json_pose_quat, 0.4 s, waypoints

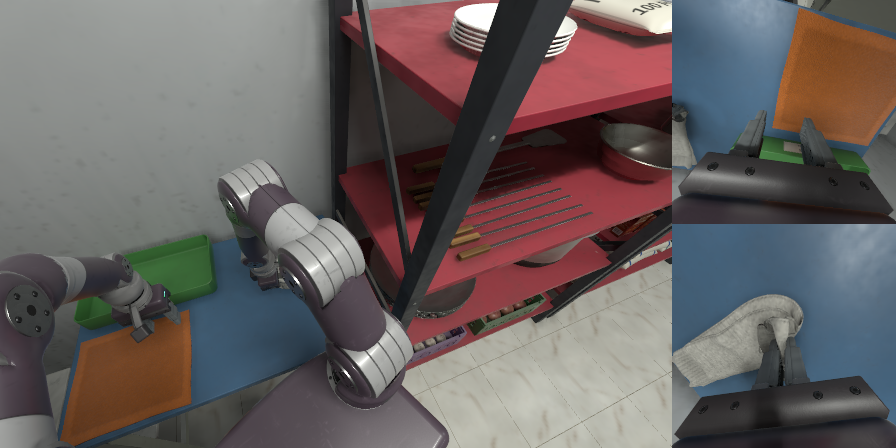R 440 -236 841, 11 -15 -98, -82 54 -17, 10. L 478 45 956, 1 -1 -100, 39 92 0, 48. Base. Camera -6 -54 1630, 46 -46 -76, -71 -71 0
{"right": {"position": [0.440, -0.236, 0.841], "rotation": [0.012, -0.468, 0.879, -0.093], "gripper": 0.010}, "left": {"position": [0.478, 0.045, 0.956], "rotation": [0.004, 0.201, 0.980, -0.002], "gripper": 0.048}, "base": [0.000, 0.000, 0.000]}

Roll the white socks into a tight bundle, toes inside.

{"right": {"position": [0.449, -0.244, 0.872], "rotation": [-0.021, -0.459, 0.887, -0.031], "gripper": 0.005}, "left": {"position": [0.480, 0.044, 0.956], "rotation": [0.003, 0.201, 0.980, -0.002]}}
